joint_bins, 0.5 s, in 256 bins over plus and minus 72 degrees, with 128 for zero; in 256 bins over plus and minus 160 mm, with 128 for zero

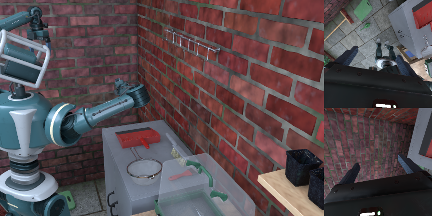R joints 127 51 -131 109 41 -10 -37, 592 -146 1239, 75 56 -35, -8 -44 -89, 110. L joints 165 26 -138 72 -31 111 -152, 387 229 1461, 0 0 -100, 0 -100 0, 110. Torso joints 501. Camera -785 -998 1844, 84 36 -41, 40 -91 3

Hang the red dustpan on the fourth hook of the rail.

117 136 129 139 150 93 162 255 128 128 128 128 128 128 128 255 129
